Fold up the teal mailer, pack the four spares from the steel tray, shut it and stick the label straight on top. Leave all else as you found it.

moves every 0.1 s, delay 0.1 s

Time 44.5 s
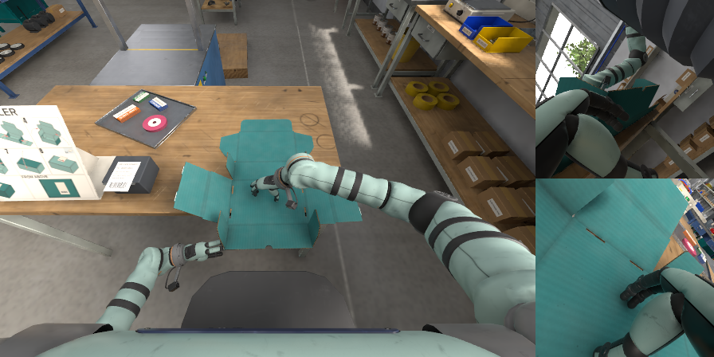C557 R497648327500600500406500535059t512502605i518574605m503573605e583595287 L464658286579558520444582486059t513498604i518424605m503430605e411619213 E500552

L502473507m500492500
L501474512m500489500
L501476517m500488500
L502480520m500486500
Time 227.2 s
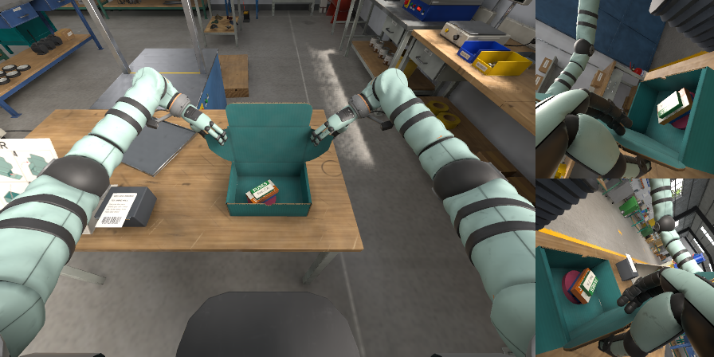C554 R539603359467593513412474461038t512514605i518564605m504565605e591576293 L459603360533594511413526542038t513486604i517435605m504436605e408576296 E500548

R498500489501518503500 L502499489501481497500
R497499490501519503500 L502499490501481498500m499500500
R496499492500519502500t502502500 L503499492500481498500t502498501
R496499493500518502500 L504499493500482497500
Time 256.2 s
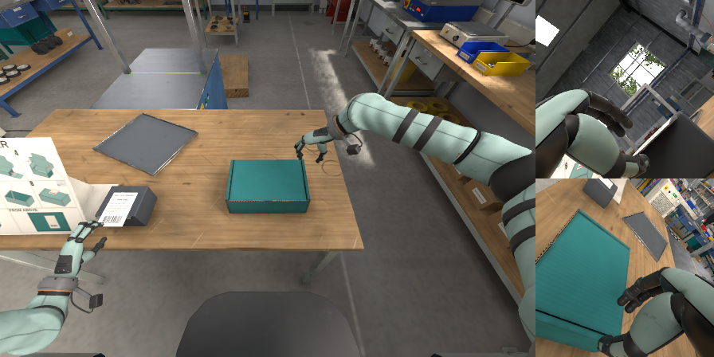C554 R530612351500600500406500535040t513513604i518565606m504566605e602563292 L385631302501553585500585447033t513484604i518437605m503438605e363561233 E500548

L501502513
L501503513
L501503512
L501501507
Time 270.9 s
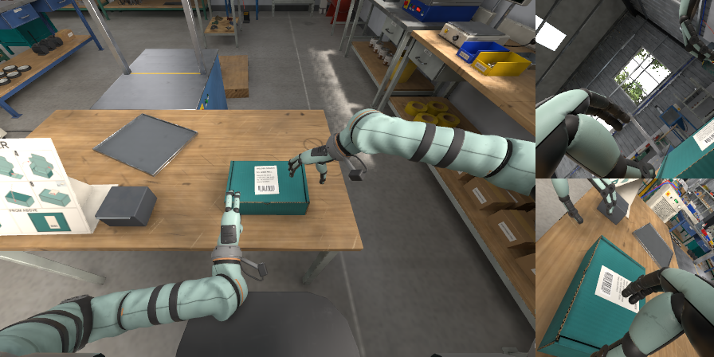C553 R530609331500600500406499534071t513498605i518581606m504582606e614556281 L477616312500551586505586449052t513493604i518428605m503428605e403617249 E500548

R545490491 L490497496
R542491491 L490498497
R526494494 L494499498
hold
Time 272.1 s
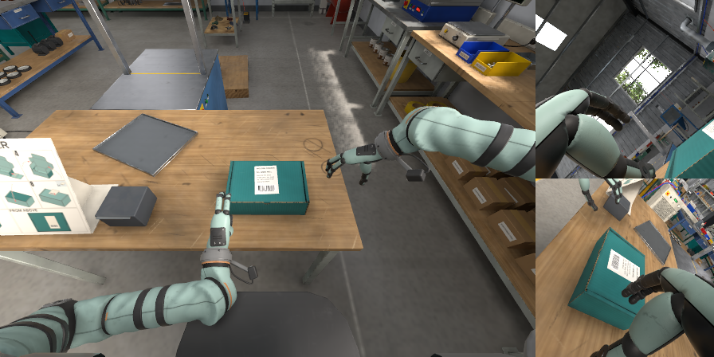C553 R549605327500600500406500534071t513498605i518581606m504582606e622551270 L472615311499551586505586449052t513493604i518428605m503428605e400615249 E500548

hold
hold
hold
hold
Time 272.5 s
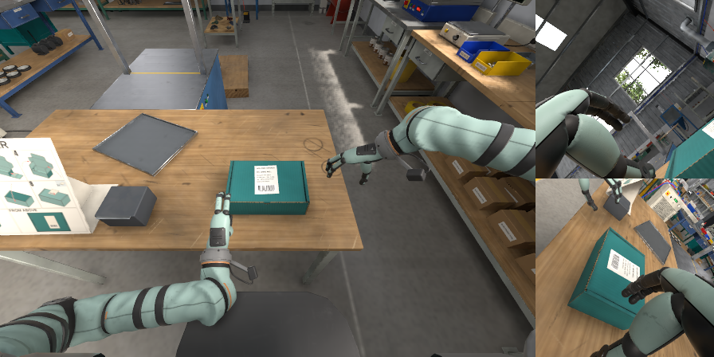C554 R549605327500600500406500534071t513498605i518581606m504582606e622551269 L472615311499551586505586449052t513493604i518428605m503428605e400615249 E500548

hold
hold
hold
hold
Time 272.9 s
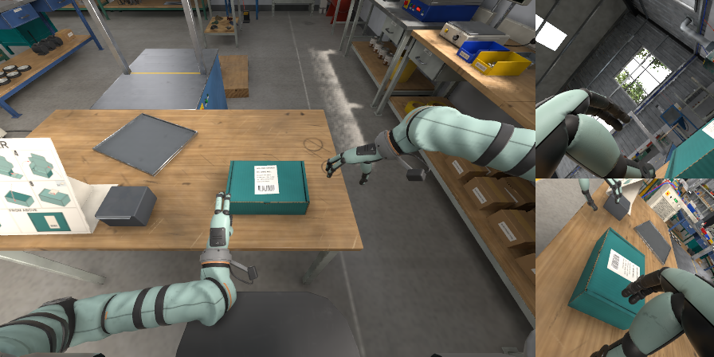C554 R549605327500600500406500534071t513498605i518581606m504582606e622551269 L472615311499551586505586449052t513493604i518428605m503428605e400615249 E500548

done
